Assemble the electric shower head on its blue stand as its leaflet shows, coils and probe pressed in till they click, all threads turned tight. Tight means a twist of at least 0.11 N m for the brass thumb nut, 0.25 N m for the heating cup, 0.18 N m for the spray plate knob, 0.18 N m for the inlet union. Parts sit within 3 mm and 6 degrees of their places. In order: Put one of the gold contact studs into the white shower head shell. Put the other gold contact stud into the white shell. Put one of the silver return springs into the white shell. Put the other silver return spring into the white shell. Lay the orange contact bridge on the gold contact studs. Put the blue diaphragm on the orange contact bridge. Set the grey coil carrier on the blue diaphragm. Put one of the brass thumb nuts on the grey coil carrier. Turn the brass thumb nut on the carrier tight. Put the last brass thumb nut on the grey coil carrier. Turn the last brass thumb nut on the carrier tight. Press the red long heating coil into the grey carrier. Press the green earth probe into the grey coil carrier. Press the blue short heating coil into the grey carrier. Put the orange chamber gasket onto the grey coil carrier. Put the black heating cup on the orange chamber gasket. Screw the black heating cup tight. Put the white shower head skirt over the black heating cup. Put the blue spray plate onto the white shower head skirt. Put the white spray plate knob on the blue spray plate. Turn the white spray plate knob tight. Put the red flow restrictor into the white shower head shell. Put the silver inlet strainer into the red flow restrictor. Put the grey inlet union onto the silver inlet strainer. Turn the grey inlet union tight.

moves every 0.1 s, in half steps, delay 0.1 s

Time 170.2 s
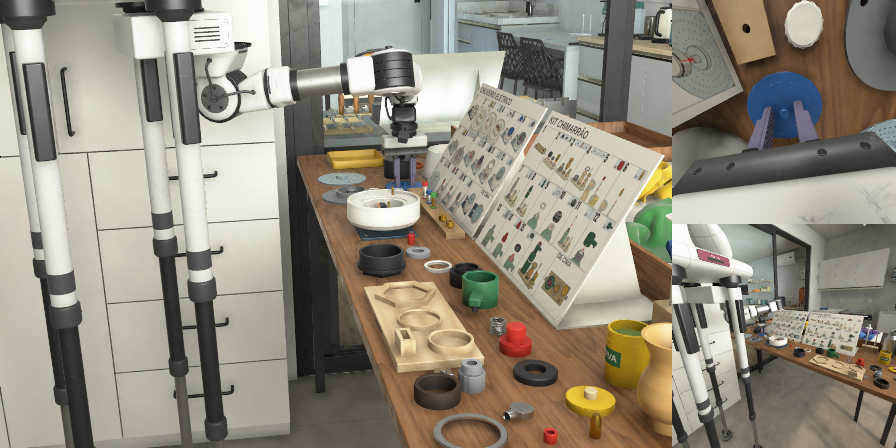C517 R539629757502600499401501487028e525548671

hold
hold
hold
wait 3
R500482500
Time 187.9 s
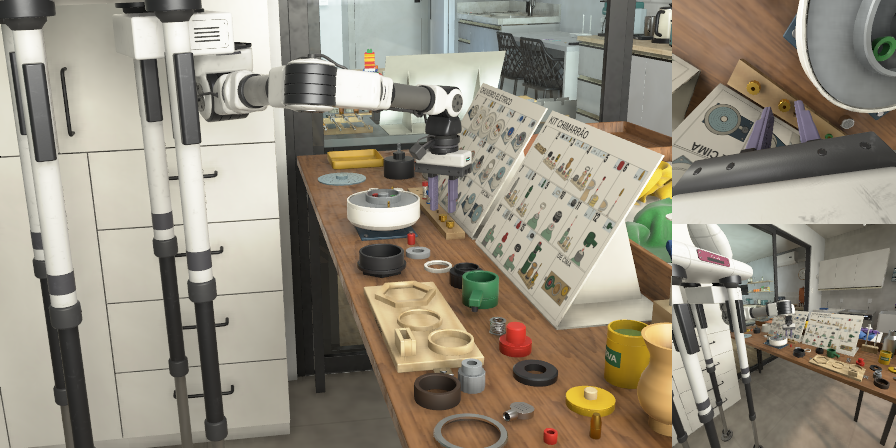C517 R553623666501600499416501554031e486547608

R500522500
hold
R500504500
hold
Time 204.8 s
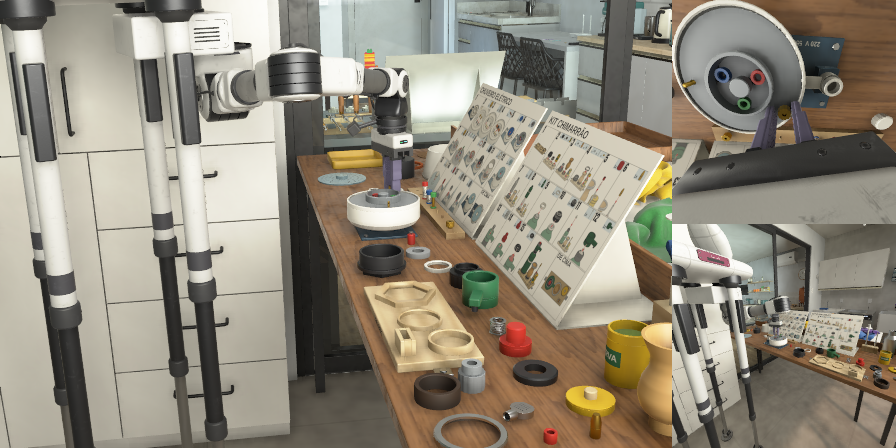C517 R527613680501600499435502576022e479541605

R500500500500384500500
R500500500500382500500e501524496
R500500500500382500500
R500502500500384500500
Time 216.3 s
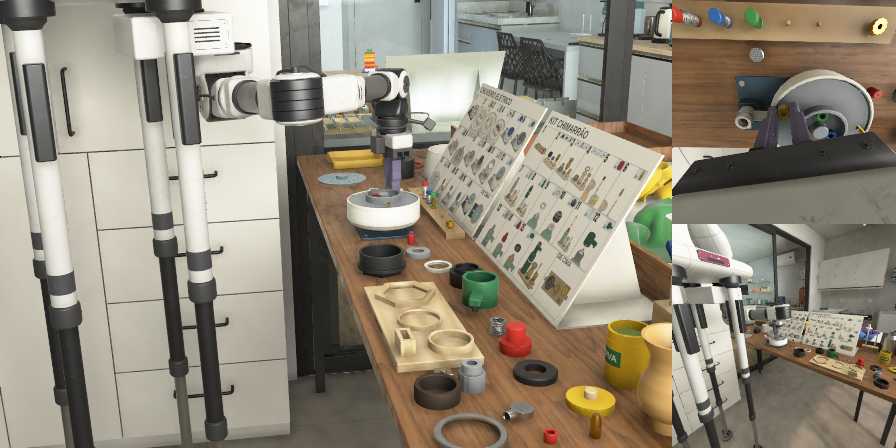C517 R526613680501600499518499402017e479550603

R500500500501612498500e498496499
R500500500500612500500
R500500500500614500500
R500500500500614500500
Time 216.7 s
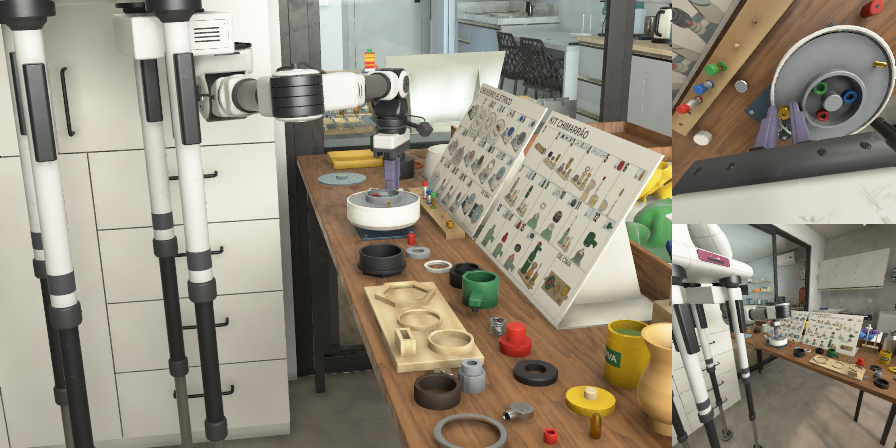C517 R527613680501600499443499418017e479548603

R500500500501612498500
R500500500501612498500
R500500500501612498500
R500500500501614498500
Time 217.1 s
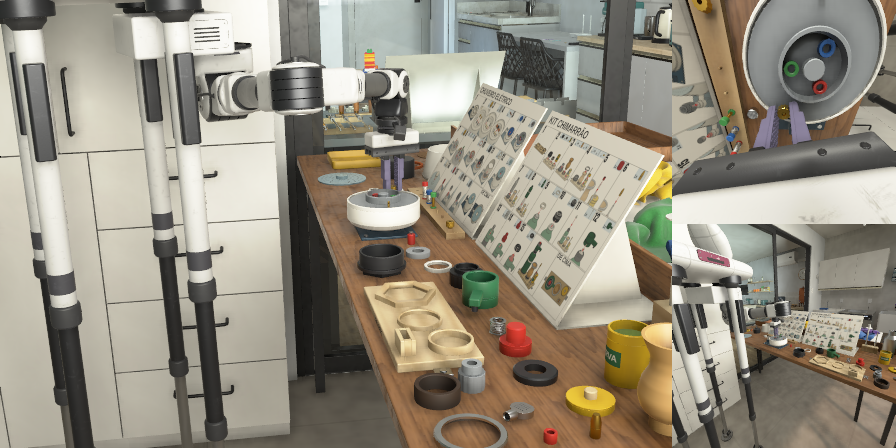C517 R527613680501600498401501483017e479545604

R500500500501614498500e498494499
R500500500501612498500
R500500500501612498500
R500500500501614498500
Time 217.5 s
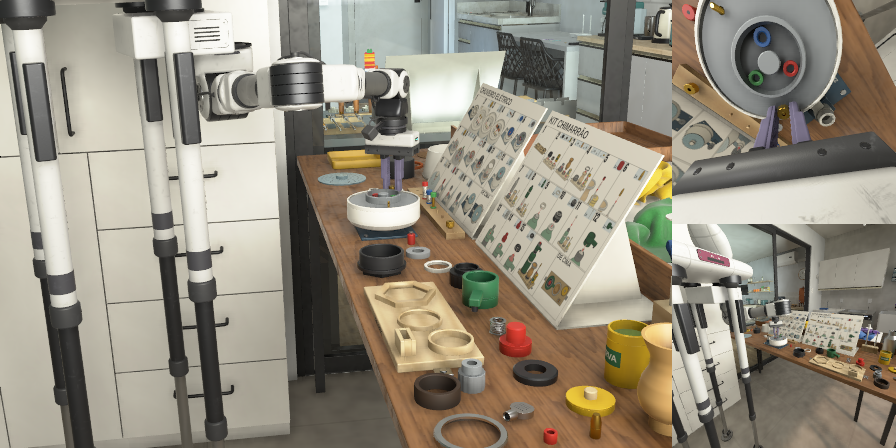C517 R527613680501600499419502558017e479544604

R500500500501614498500
R500500500501612498500
R500500500501612498500
R500500500500612500500
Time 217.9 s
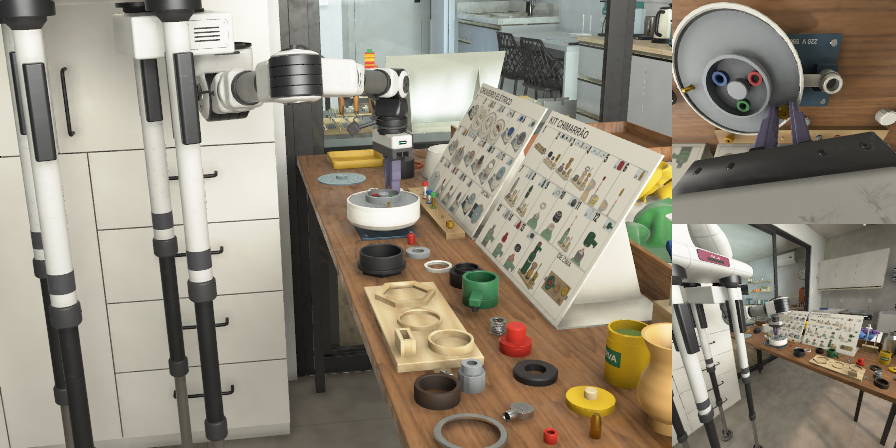C517 R527613680501600499485501599017e479540605

R500500500500614500500
R500500500500612500500
R500500500500598500500e499490502
R500500500500582500500
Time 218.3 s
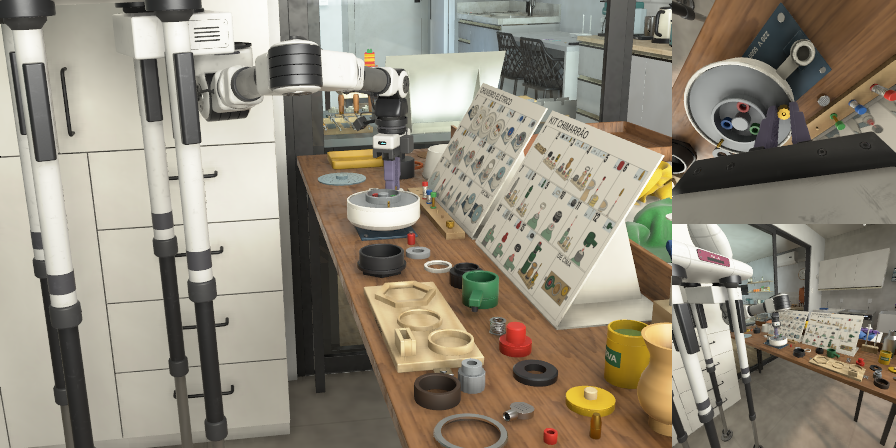C517 R527613681501600499556501583016e479537606

R500500500500566500500
R500500500500552500500
R500500500500540500500
R500500500500530500500
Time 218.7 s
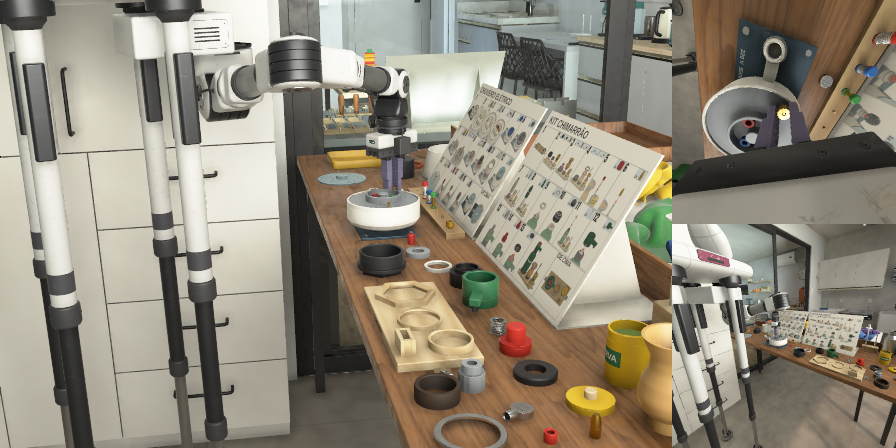C517 R527613681501600499583500556016e479535606

hold
R500500500500508500500
hold
hold
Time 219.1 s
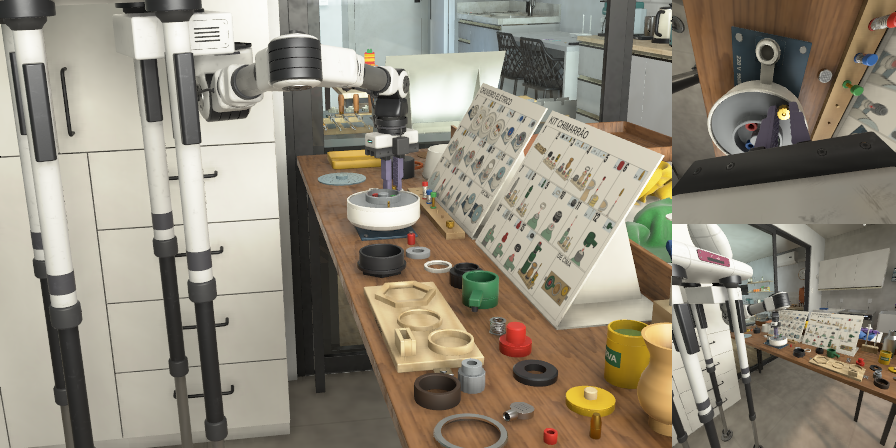C517 R527613681501600499587500550016e479535606

R500500500500502500510
R500500500500500500509
hold
hold
hold
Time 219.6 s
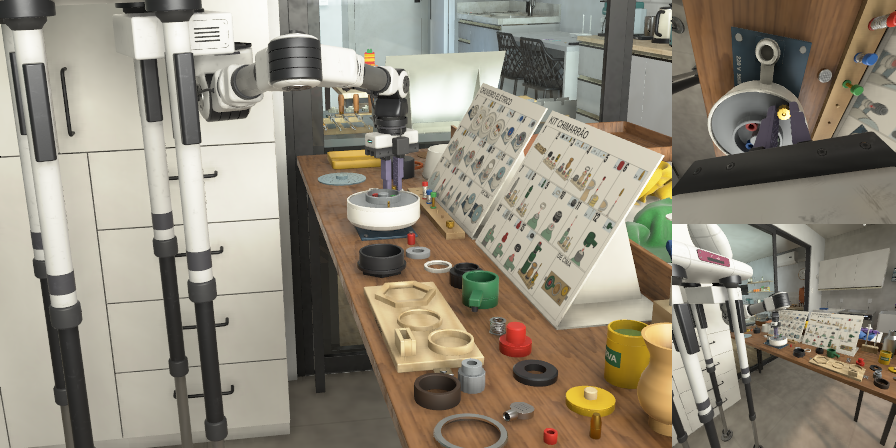C517 R527613681501600499587500550025e479535606

hold
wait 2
R503482499
R506466494500496500500
R523466476500484500500
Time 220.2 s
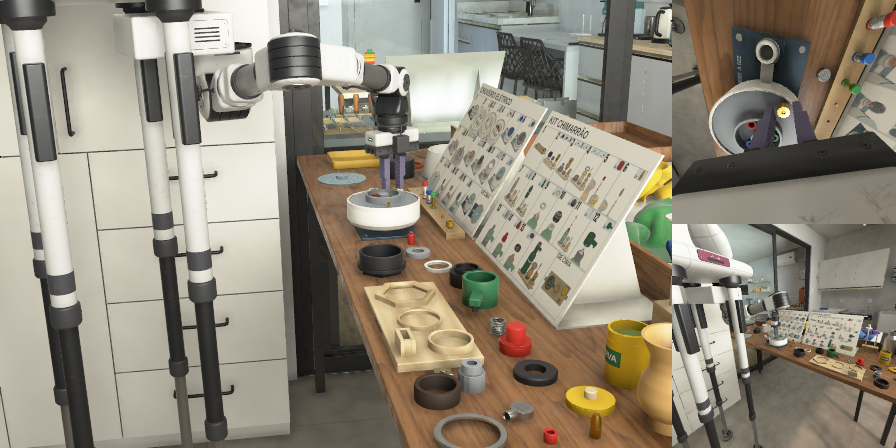C517 R527609680501600499586500551025e478533606

R542478458500472500505
R557492446500464500500
R560502444500460500500
R560512444500460500500
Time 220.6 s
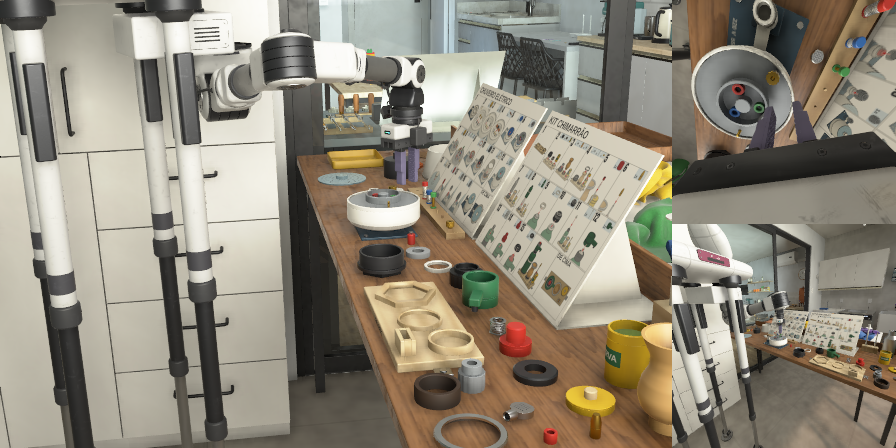C517 R537607671501600499573500569026e476536605

R560516443498460499500
R558526442498460499500
R557534446501462498500
R550544454501466498500
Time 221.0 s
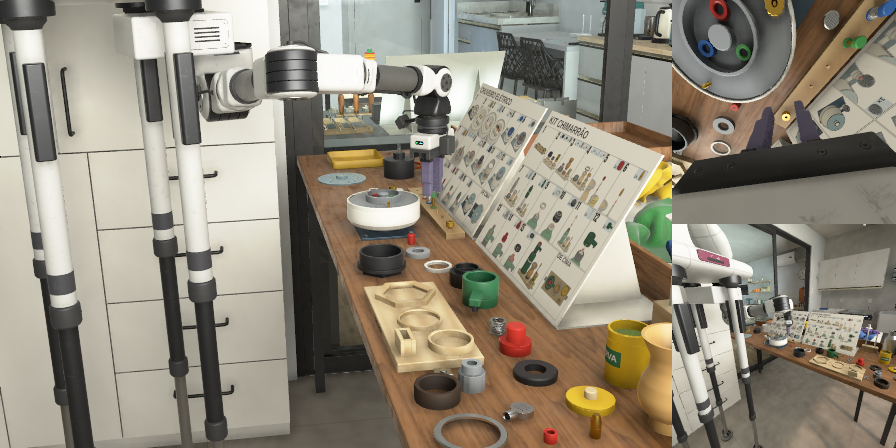C517 R549612659501600499551500586030e478541604

R540548463498472499500e515538501
R523540476498484499500
R510526489
R501510496501498498500
